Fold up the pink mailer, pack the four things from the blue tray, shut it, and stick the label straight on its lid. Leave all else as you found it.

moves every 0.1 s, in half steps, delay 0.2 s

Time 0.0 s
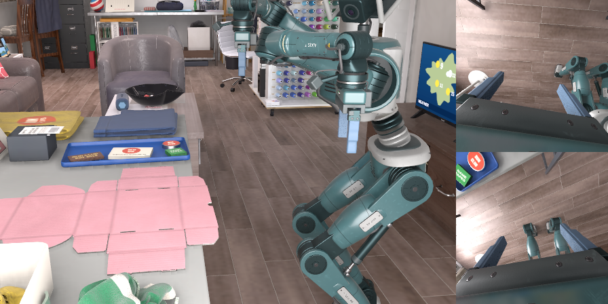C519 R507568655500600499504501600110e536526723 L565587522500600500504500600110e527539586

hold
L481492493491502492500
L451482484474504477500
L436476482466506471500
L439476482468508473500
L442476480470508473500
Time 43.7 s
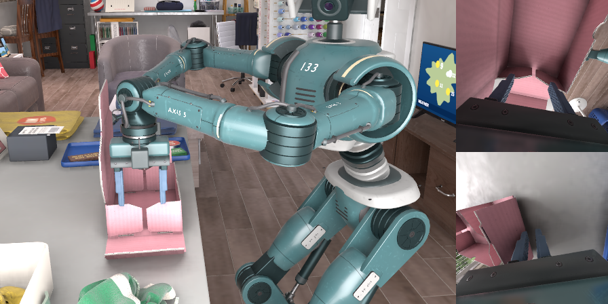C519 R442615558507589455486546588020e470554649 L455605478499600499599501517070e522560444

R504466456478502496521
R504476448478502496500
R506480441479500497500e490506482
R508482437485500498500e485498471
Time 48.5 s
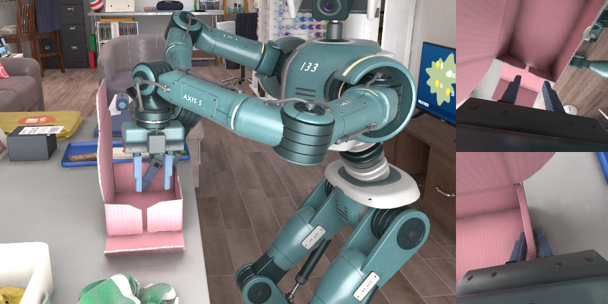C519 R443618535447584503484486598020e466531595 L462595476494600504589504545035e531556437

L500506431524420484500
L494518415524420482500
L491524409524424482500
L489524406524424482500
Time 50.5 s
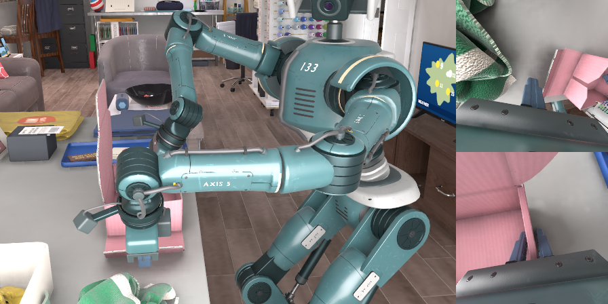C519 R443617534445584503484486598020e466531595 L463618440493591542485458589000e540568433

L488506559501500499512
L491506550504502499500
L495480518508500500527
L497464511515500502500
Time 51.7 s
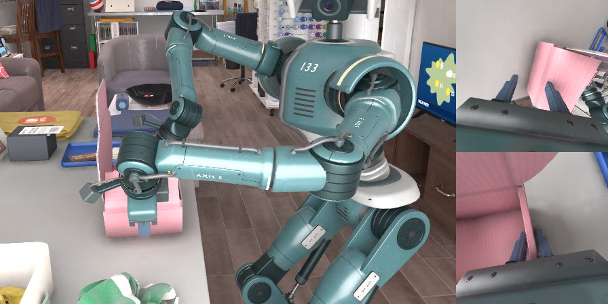C519 R443617534445584503484486598020e466531595 L458605467489575565488434574056e539570434

L490498546503500500500
L493506531486500496500
L495512521465500494497
L494516514449496497500
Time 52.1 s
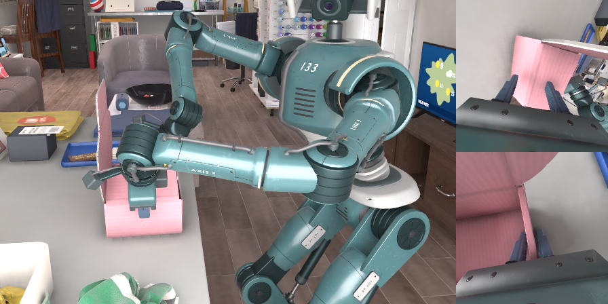C519 R443617534445584503484486598020e466531595 L456603479489573567488432572056e536570435

L494518505442492504493
L492520500440490513500e493464501
L490524495441490521492
L492532491445492528500
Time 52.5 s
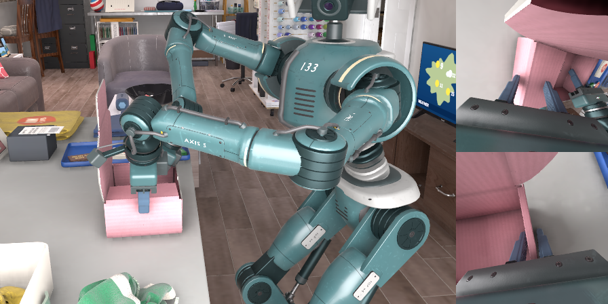C519 R443617534445584503484486598020e466531595 L455605481487591539485459590049e533565436

L492538488453494531494
L491538487464496532500
L492534488474498528493
L495524486480500523500
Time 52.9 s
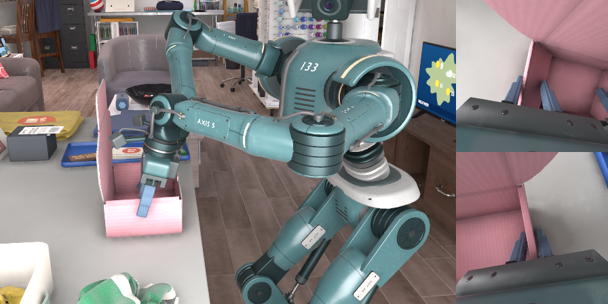C519 R443617534445584503484486598020e466531595 L454611480466594499484496599035e533562436

L498516480484500515490
L499508474485500508500
L499500474486500505490
L500496473489498502490
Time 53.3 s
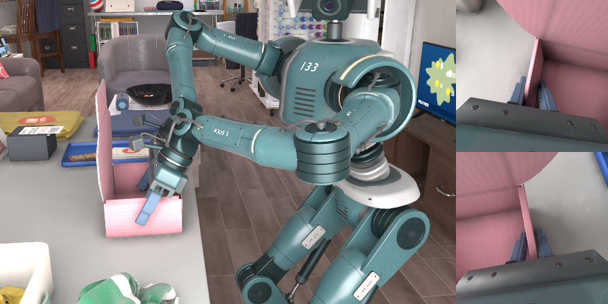C519 R443617534445584503484486598020e466531595 L454615478449585485485509598022e536564434

L500496476493496501492
L498498480494496500500
hold
hold
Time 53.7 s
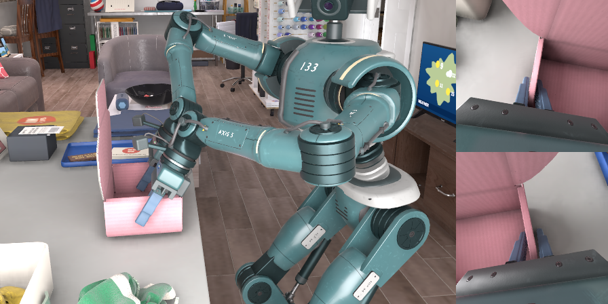C519 R443617534445584503484486598021e466531595 L454614476447583483485511598012e537564434

L497514481
L497526481492496500510e496504504
L498532483490496498503e491502505
R500516506500500503500 L498532486e493508504
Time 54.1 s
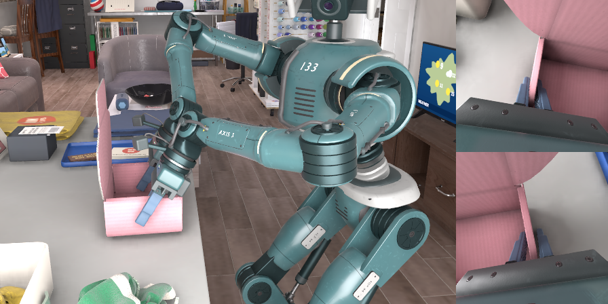C519 R443617533445584503484487598020e466531594 L454616476447583484485510598013e538564433

L498536489495498497497
L499544484495496497505
L499546484
L498546486
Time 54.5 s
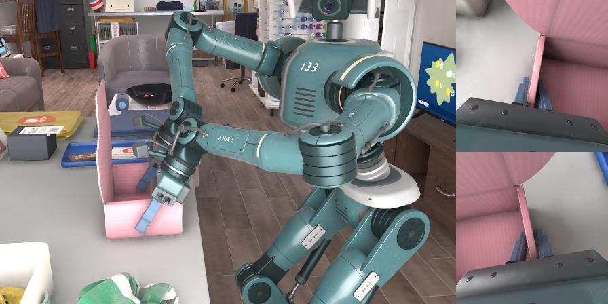C519 R443617533445584503485486598021e466531594 L454618476447583482485512598019e537565434

L498546486
L498546486497498503500
L497544487
R500516506 L495540488
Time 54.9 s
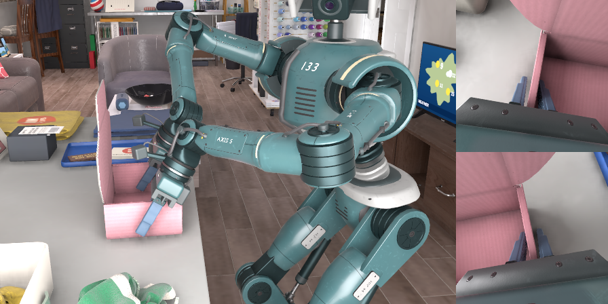C519 R443617533445584503485486598021e466531594 L454619475449584481485513598022e536565434

R500506506 L495518497
R500496506 L494494502
R500494506 L493490504
L494494500
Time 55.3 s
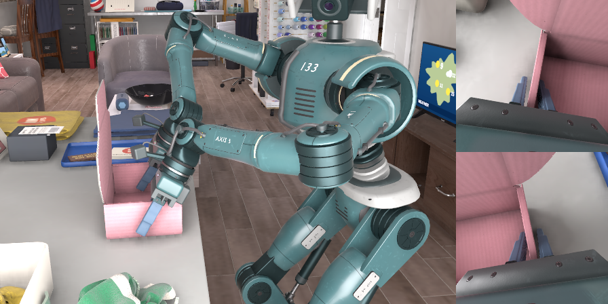C519 R443617534445584504485486598021e467531594 L454619475450585481485513598021e536565434

hold
hold
R500500500
R500500500500500500513 L500500500500500500513
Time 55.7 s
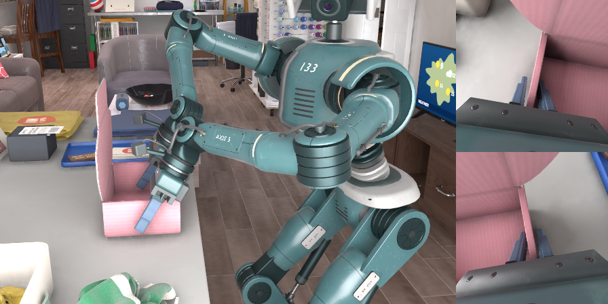C519 R442616534444583503485486598021e467530595 L453618476448583480484514598022e536565435

R500498500 L500498500
R500496500e503492497 L499494499
R500486500 L500484500
R501476499 L501476501
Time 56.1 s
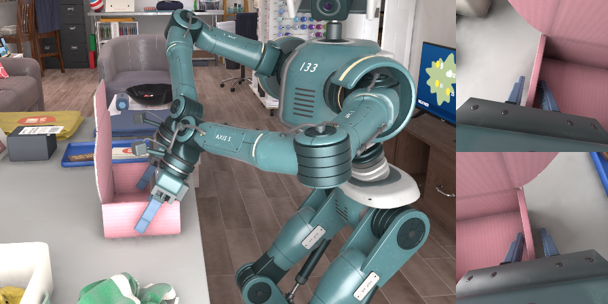C519 R442616534444583503485486598034e467530595 L453617476448583480484514598034e536565435

R507464499497500497500 L508466503503500497500
R516454499495500491500 L515454505509500495500
R525430504490502485500 L527430506515500490500e516462488
R533408510486502478540e508478536 L537406505521500484494e522452489
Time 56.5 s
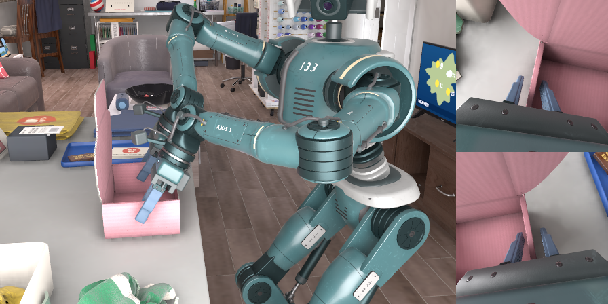C519 R444608534447585501484489598034e468525599 L455609476450585482484511598035e537562434

R532416539489502475540e513468587 L539400487525502480500
R521438569493500477540 L538410461528502475500
R513460596497500479540 L533418438530502473500
R506478609503500479540 L530426425530504473500
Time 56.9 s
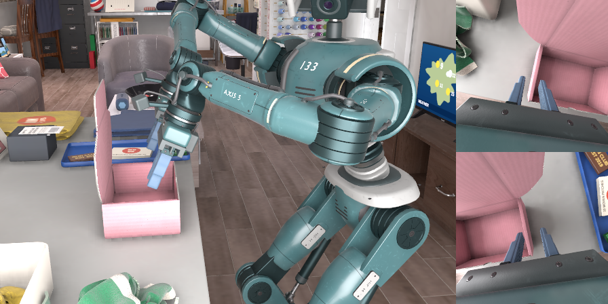C519 R451590542462592494484499599034e471518617 L463589472463593499485496599029e543553430

R504488595504500483540 L525444435524504479500
R502494565503500489540 L517464456516502485500
R501498534502500493534 L508482476509500492500
hold
